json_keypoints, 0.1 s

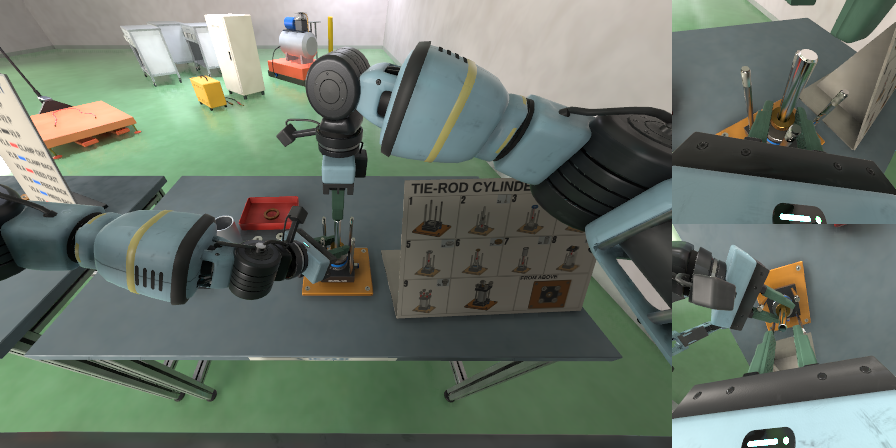R 521 -2 219, 1 1 -100, 100 -1 1, 26. L 519 -1 106, 62 -63 -47, -71 -70 0, 31. Base. Head 0 45. Camera 191 0 503, 71 0 -71, 0 -100 0
{"right": {"points": [520.1, -2.7, 339.1, 497.7, -1.6, 219.0, 543.8, -2.1, 219.2]}, "left": {"points": [444.5, 74.0, 162.4, 501.1, -19.2, 106.2, 537.3, 16.5, 106.3]}, "base": [0.0, 0.0, 0.000], "head": [0.005, 0.786]}

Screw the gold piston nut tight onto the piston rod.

{"right": {"points": [520.1, -2.8, 339.0, 497.7, -1.7, 218.9, 543.8, -2.2, 219.1]}, "left": {"points": [444.6, 74.1, 157.5, 503.9, -16.4, 101.3, 534.5, 13.8, 101.4]}, "base": [0.1, -0.1, 0.000]}
